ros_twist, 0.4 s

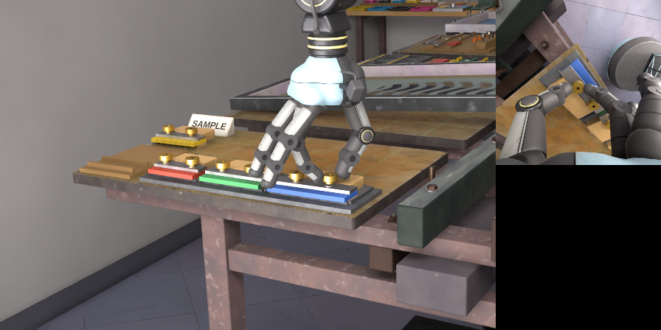R 688 -110 59, -2 0 -100, -100 -6 2, 20, tips 0 -24 176, 30 108 169, 0 19 178, -30 109 169. Base. Camera 295 -1281 431, 21 94 -28, 97 -24 -6

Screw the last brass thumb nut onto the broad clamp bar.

twist: {linear: {x: 0.002, y: 0.001, z: 0.000}, angular: {x: 0.00, y: 0.00, z: -0.71}}
gripper: {position: 0.005}
thumb: {thumb_x: 0.000, thumb_y: 0.000, thumb_z: 0.000}
index: {index_x: 0.000, index_y: 0.000, index_z: 0.000}
middle: {middle_x: 0.000, middle_y: 0.000, middle_z: 0.000}
ring: {ring_x: 0.000, ring_y: 0.000, ring_z: 0.000}
cmd_vel: {linear: {x: 0.000, y: 0.000}, angular: {z: 0.000}}
